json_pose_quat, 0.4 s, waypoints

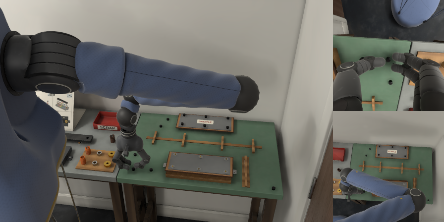R 396 -337 846, 0 0 -100, 12 99 0, 14, tips 0 -19 158, 15 17 160, -15 17 160. Base. Camera -705 -554 1909, 82 5 -57, 4 -100 -3
{"arm": {"position": [0.396, -0.337, 0.846], "rotation": [0.001, 0.063, 0.998, 0.000], "gripper": 0.014, "thumb": [0.000, -0.019, 0.158], "index": [0.015, 0.017, 0.160], "middle": [-0.015, 0.017, 0.160]}, "base": [0.000, 0.000, 0.000]}

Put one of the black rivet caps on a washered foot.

{"arm": {"position": [0.396, -0.338, 0.824], "rotation": [0.002, 0.064, 0.998, 0.002], "middle": [-0.015, 0.018, 0.160]}}
